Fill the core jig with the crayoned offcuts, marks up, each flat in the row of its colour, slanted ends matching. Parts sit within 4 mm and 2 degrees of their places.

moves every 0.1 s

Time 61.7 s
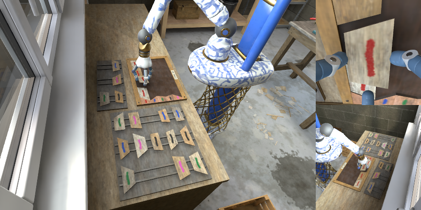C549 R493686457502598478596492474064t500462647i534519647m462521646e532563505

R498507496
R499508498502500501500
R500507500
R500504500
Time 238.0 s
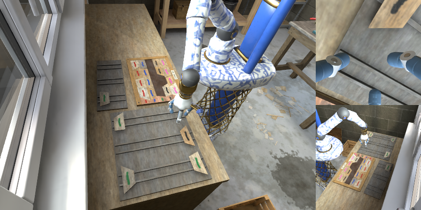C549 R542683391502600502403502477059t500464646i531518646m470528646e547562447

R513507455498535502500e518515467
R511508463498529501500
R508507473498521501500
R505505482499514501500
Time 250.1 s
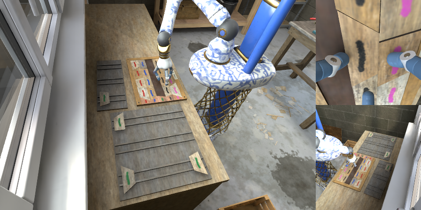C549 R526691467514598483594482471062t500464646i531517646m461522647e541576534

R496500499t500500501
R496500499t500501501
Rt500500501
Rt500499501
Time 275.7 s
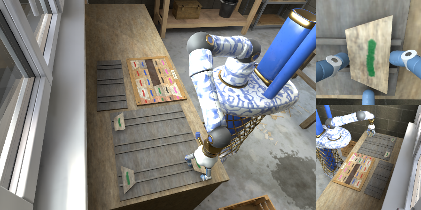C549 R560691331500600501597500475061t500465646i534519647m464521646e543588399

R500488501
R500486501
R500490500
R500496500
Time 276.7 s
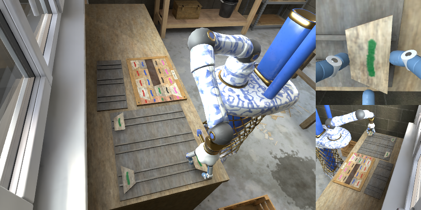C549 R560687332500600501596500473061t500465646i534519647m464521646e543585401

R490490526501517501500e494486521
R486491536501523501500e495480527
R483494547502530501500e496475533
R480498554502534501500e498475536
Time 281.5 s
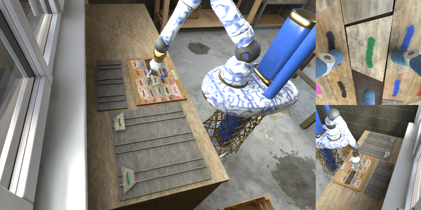C549 R511690473496598520404490527069t500455646i537521647m466520646e554558468

Rt500504500
Rt500506500i500500501
Ri497498501
Rt500502500i494496501
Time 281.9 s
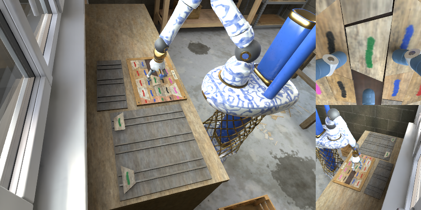C549 R511690473495598520404490527065t500461646i537521648m466520646e555558467

Ri492495500
Ri492494499
Ri495496498
Ri501500499
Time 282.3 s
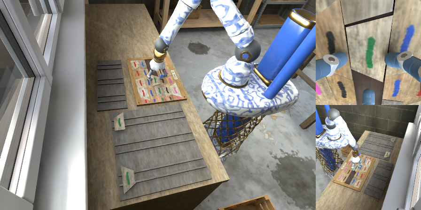C549 R511690473496598520404490527058t500461646i529515647m466520646e554558468

R500500500499500500500i505504500
R500501502492500497500i506505500
R500503504484501495500t500499501
R500504504480501494500i503502500
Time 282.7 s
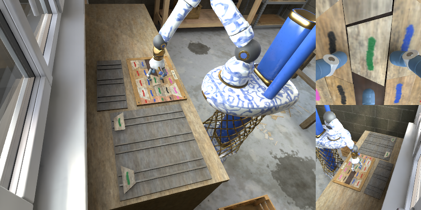C549 R511691474500600506404498529063t500461646i535520647m466520646e557561476

R500503501480500494500
R500502497487500496500
R501501495
R502501493499500500500
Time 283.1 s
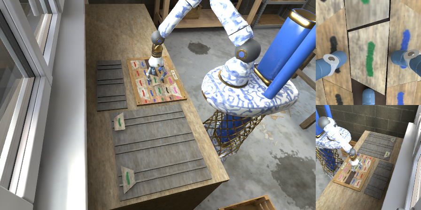C549 R511692472503599491404506528064t500460647i536520647m466520646e561567489

R502501495m500499501
hold
Rm501498501
R500501501m501497501
R499500503m502497501
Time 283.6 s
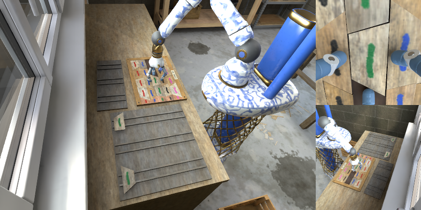C549 R511691471503600491404506528064t500460647i536520647m466520647e561567489

Rm502497500
hold
Rm499500499
Rm497502498
R500500501m496503498
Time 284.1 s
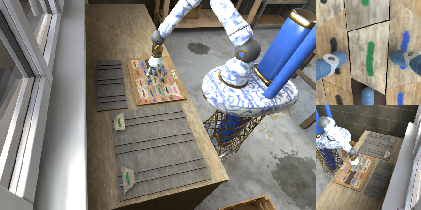C549 R511691472503599490404506528063t500460647i536520647m467518646e561567489

Rm498502500
Rm500501501
Rm501500501
R500500499
R501500498499500500500
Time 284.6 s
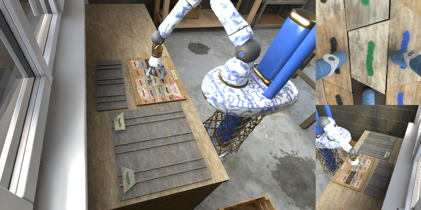C549 R511691472503599490404506528065t500460647i536520647m465520646e561567489

R501500497
R501501496m501499501
R501501496m502499501
hold
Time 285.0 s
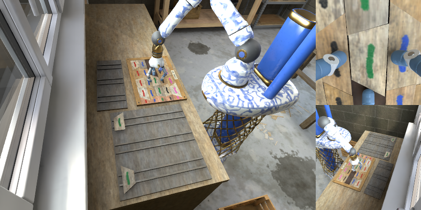C549 R511691470503599490404506528065t500460647i536520647m465520647e561567489

R500501500m504498501
R499501503m504498500
R499501504
Rm502499499
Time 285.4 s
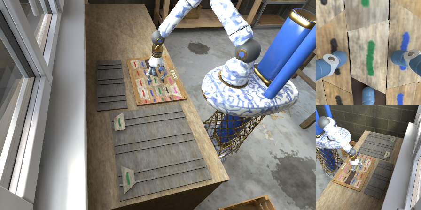C549 R511691472503599490404506528062t500460647i536520647m469518647e561567489

R500500501m499501499
Rm495503499
hold
Rm498501500
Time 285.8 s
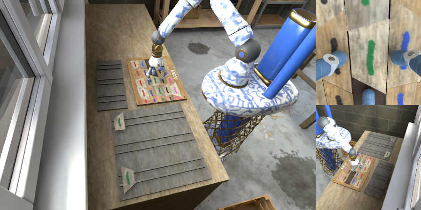C549 R511691472503599489404506528065t500460647i536520647m465520646e561567490

Rm500500501
R500497500
R500493500m501499501e504497503
R499488496
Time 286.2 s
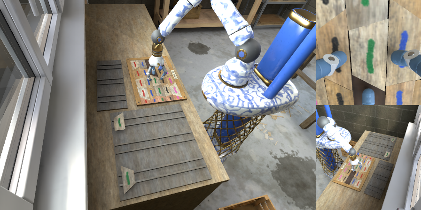C549 R511690472503599489404506528064t500460647i536520647m466520647e562567490

R496484491
R491484482
R485486472501500500500
R481491462502500500500
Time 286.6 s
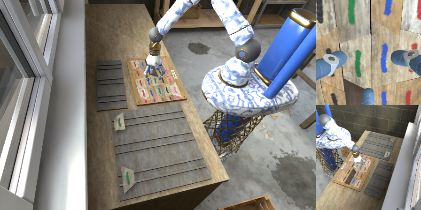C549 R506684463503599490404506528064t500460647i536520647m466519647e561564486

R477495454
R475498450501501501500
R474500449501501501500e476511470
R474500448502500501500e477513469
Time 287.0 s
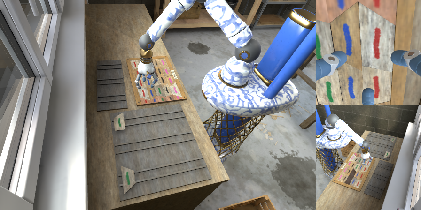C549 R495683443503600493405505529064t500460647i536520647m466519647e551566474

R475500448502500501500
R475499448
R474500449501501501500
R474500450501501501500
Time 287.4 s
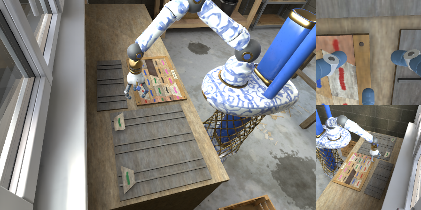C549 R484683423503600495405504530064t500460647i536520647m466519647e541572460

R475500449502501501500
R475501449
R474503448502500502500
R476506452
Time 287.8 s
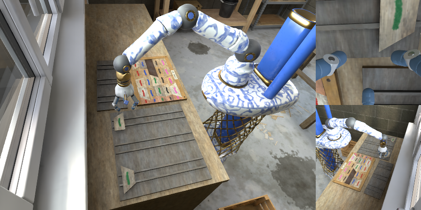C549 R472684402502600498405503531064t500460647i536520647m466519647e534583443

R479508458
R483508467501500501500
R488507478
R493504487
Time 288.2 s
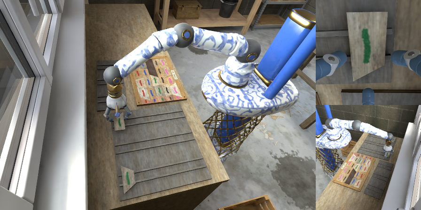C549 R465687390502600500405502531064t500460647i536520647m466519647e531596429

hold
R499500499
hold
hold
R502502499
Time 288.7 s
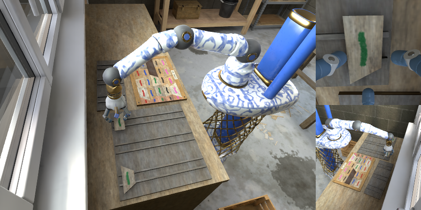C549 R465687389501600499405501531064t500460647i536520647m466519647e531597427

R505505499
R505506498e499501504
R504506499
R502507499
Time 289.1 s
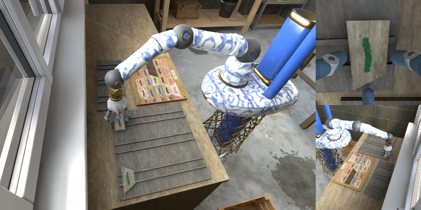C549 R467690388501600499405501531064t500460647i536520647m466519647e530597428

R501507500
R500507500
R500505500
hold
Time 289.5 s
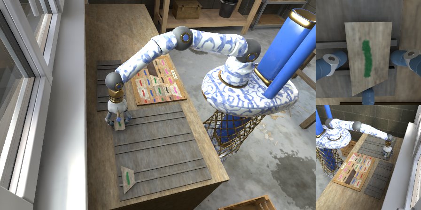C549 R467692388501600499405501531064t500460647i536520647m466519647e530599428

hold
hold
Rt500504500i497498500
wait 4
Rt500502500i498499500
Rt500502499
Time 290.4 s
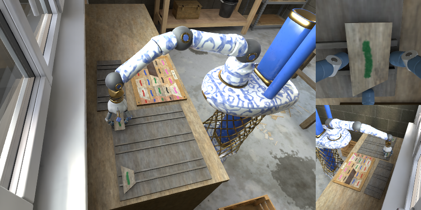C549 R467692388501600499405501531060t500464647i533519647m466519647e530599428

Rt500502499i497499500
Ri497498499
hold
Ri498497499
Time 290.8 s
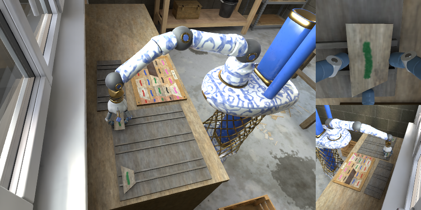C549 R467692388501600499405501531058t500464646i532519647m466519647e530599428

Ri499497499
Rt500501500i500497499
R500497501
R500493501
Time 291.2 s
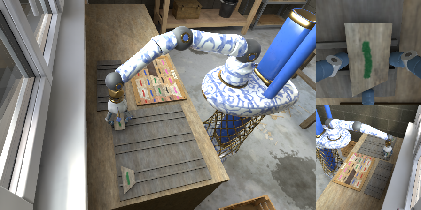C549 R467692388501600499405501531059t500464646i533518646m466519647e530598428

R500488500
R500485500
R500489500
R501496500500501500500
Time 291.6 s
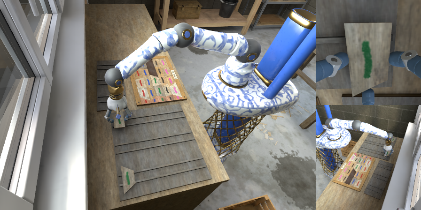C549 R467687388501600499405501531059t500464647i533518646m466519647e531595429

hold
R500500500
R500499501
R501496506500504500500
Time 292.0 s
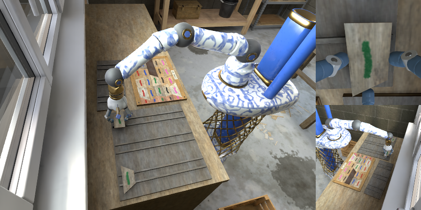C549 R467687389501600499405501532059t500464647i533518646m466519647e531595429

R503492512499509500500
R506490522499516500500
R509490531498522499500
R511494539498529498500
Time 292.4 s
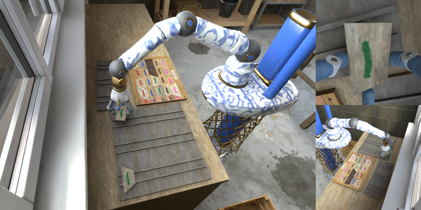C549 R470683398501600497417502555059t500464647i533518646m466519647e532587436

R513497545498534497500
R514499548498536497500e508478532
R514500549497536497500
R513500548497535497500
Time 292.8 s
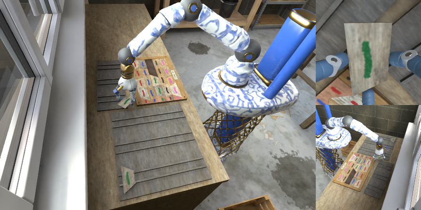C549 R477683418502600493455508589059t500464647i533518646m466519647e537577449

R513500548498535496500
R513500548499535495500
R513500548499535495500
R514500548499536495500e511490524
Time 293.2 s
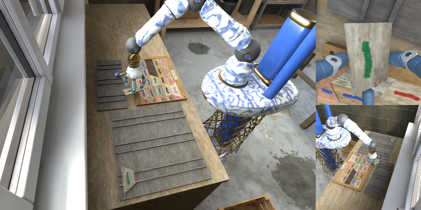C549 R483683437503599489505511599059t500464647i533518646m466519647e542570458

R514499547498535495500
R513500547498535494500
R513500548499535494500
R514500548500535493500
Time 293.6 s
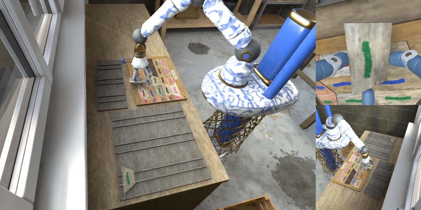C549 R489683457504599484554511584059t500464647i533518646m466519647e547567467

R514500548500535493500
R513499548499535493500
R513500548499535493500e508501520
R514500548500535492500e507503520
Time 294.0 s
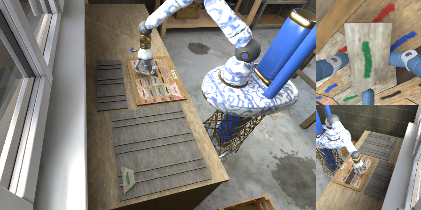C549 R496683476506598480589504546059t500464647i533518646m466519647e551567474

R514500548500534492500
R513500548500534492500
R514501547500534491500
R512504542500530492500
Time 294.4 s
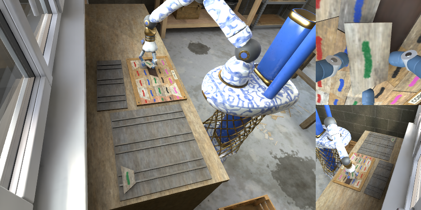C549 R502684495507597476600492499059t500464647i533518646m466519647e553569481

R510507535501525493500
R507508526501519495500
R505506517500512496500
R503503508500506498500
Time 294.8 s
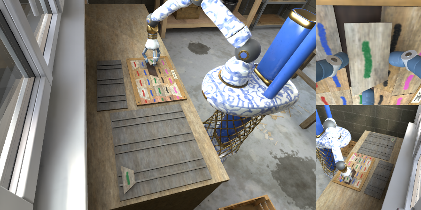C549 R506686505508596474596485475059t500464647i533518646m466519647e553574485

hold
R500500500
hold
hold
hold
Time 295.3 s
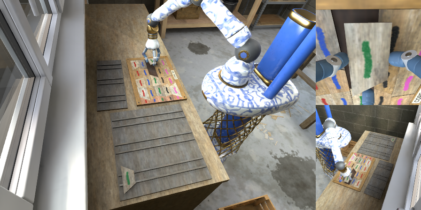C549 R506687505508596474596485474059t500464647i533518646m466519647e553574486

R494502501500500501500
R489505502
R490506502
R495506501
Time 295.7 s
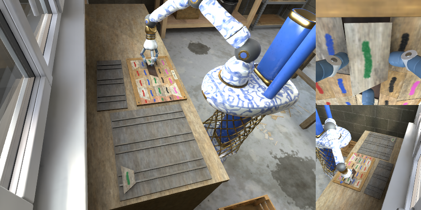C549 R502688506507596474596486474059t500464647i533518646m466519647e551577486

R498505500501500501500
R499504500
hold
hold
hold
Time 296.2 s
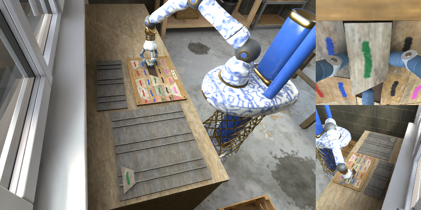C549 R502690506506597475596487474059t500464647i533518646m466519647e551578486

R501500500
R501500499
hold
hold
R500500500
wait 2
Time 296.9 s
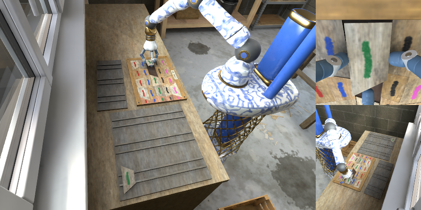C549 R502690506506597475596487474059t500464647i533518646m466519647e551578486

Rt500493500i506503500m498501500
Rt500490500i509505500
Rt500491500
Rt500499500i501501500
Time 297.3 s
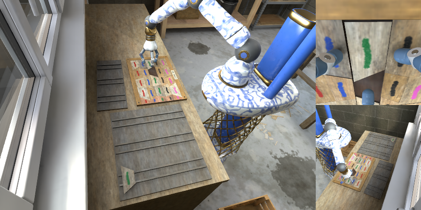C549 R502690506506597475596487474072t500455647i540522646m465520647e551578486

Rt500504500i497499500
Rt500505500i496499501
Rt500504500
hold
Ri499499500
hold
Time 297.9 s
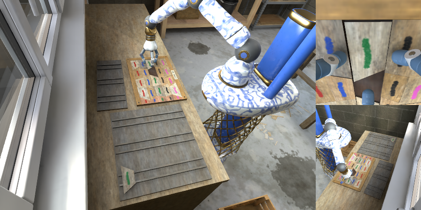C549 R502690506506597475596487474066t500460647i536521647m464520647e551578486

hold
R500502498509500502500
R501503497518500505500
R501503496523500507500e493474457
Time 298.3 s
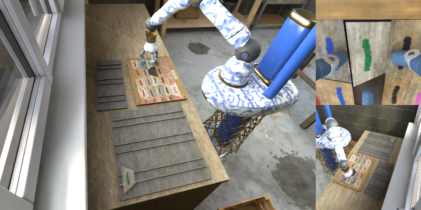C549 R502691505503600491596495473065t500461647i536521647m464520647e550573481

R500503499522500507500e490481452
R499501502514500505500
R499500504506500502500e495499484
R499500506e495503493
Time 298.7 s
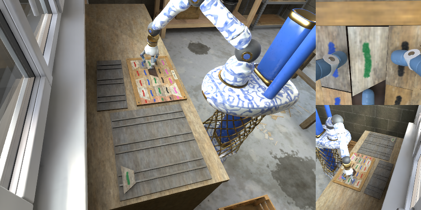C549 R502692507498600508596504472066t500461647i536520647m464521647e546568468

R498500504e496503495
Rm501500499
hold
R501500498m503499499
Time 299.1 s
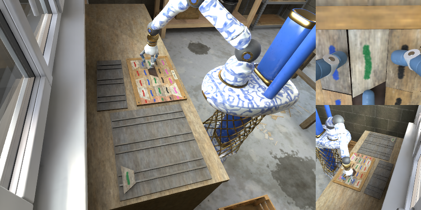C549 R502692508498600508596504472066t500461647i536520647m464521646e545569467

R501500496
R501499497m502499500
Rm500500501
Rm499500501
hold
Rm499500500
hold
R500499500
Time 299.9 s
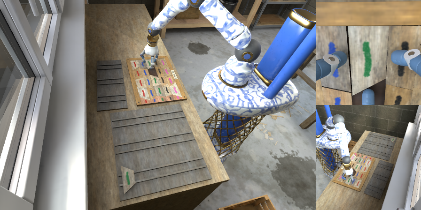C549 R502691507498600508596504473065t500461647i536520647m465520647e546569466

R500495500
R500491500
R500490500497500499500
R500491501494500498500
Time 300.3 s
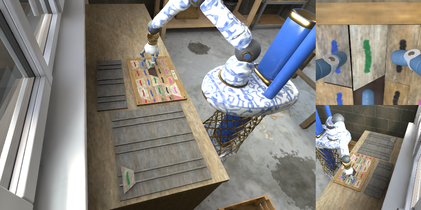C549 R502689507498600507596504472065t500461647i536520647m464521647e547567466

R500491501494500498500
R500492501496500499500
R500495500498500500500
R500498500
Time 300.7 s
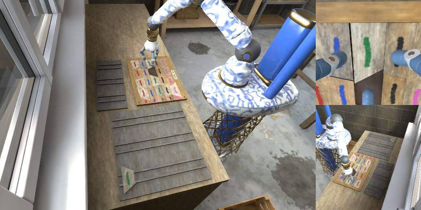C549 R502686507500600501596500472065t500461647i536520647m464521647e548567469

R500499500499500500500
hold
hold
B500501500
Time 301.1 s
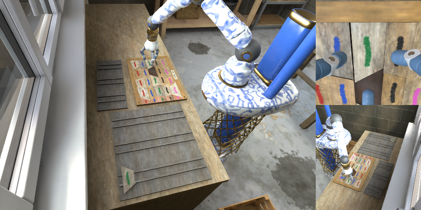C549 R502685507500600500596500473065t500461647i536520647m464521647e548567470

B500508500
B500520500
B500534500
B501542500
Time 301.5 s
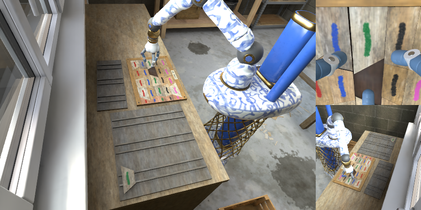C549 R504686500500600500596500472065t500461647i536520647m464521647e550567462

B501543500
B500537500
B500525500
B501512500
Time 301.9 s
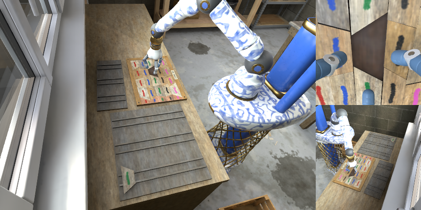C549 R508685484500600500596500472065t500461647i536520647m464521647e554567448

B505510500
B511516500
B514521500
B511516501
